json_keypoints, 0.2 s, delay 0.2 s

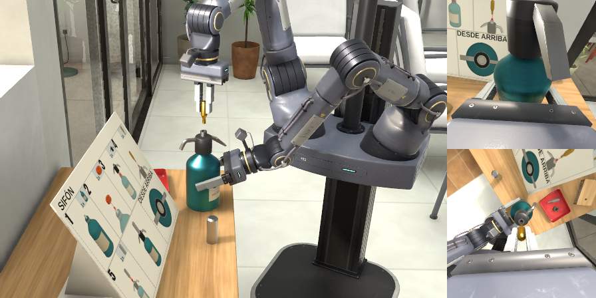R 440 -270 284, 0 0 -100, 11 -99 0, 16. L 444 -274 83, 46 -81 -36, -87 -50 0, 89. Base. Camera 1546 359 773, -80 -41 -43, -47 88 3
{"right": {"points": [440.0, -269.7, 404.4, 438.0, -251.9, 284.4, 441.8, -287.3, 284.4]}, "left": {"points": [388.9, -177.3, 126.6, 397.1, -301.3, 82.8, 491.8, -247.3, 83.1]}, "base": [0.0, 0.0, 0.000]}

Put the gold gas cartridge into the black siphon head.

{"right": {"points": [440.6, -270.2, 391.5, 439.0, -256.7, 271.5, 441.9, -283.6, 271.5]}, "left": {"points": [388.9, -177.0, 124.9, 401.5, -298.1, 80.4, 486.6, -249.6, 80.2]}}
